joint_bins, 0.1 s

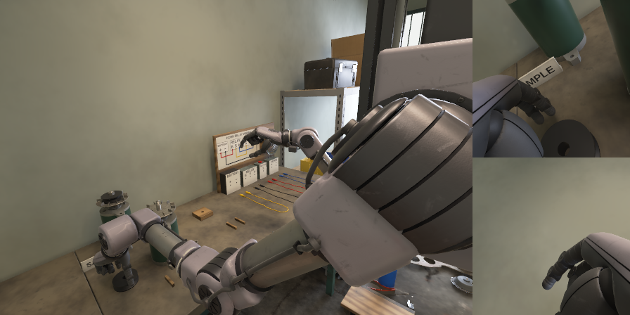R joints 9 14 136 30 -56 -4, 544 -221 334, 71 28 -64, 60 25 76, 22, tips 15 21 124, 23 72 125, 5 44 74, -11 40 66, -27 37 60. L joints 37 -1 60 0 -61 2, 685 250 36, -1 -4 -100, -100 -1 1, 85, tips 15 3 125, 25 -97 125, 5 -97 125, -11 -40 66, -27 -38 60. Torso joints 479. Base. Camera 35 449 556, 62 -73 -29, -77 -63 -6

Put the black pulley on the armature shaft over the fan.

128 128 128 128 128 128 58 128 128 128 128 128 128 128 128 128 128 128 128 128 128 128 128 128 125 128 131 128 227 128 128 128 128 128 128 128 128 128 128 128 128 128 128 128 128 128 128 128
